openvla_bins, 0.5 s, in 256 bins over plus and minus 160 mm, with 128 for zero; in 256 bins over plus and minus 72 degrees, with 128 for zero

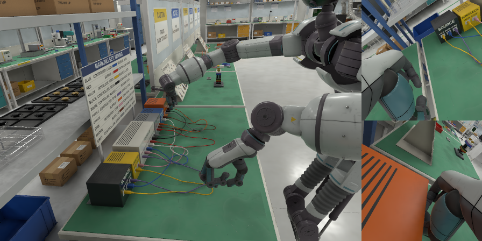R -59 -76 1748, 6 91 40, 28 -40 87, 0, tips 21 50 133, 27 69 135, 9 55 84. L 124 199 749, 5 92 39, 100 -6 2, 10, tips 24 -37 133, 26 -80 135, 8 -54 93. Base. Camera 675, -5 -91 -40

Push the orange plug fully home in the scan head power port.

128 128 128 128 128 128 25 129 119 128 127 134 129 128 128 130 128 128 128 128 128 128 21 128 128 128 128 128 128 128 128 128 128 128 128
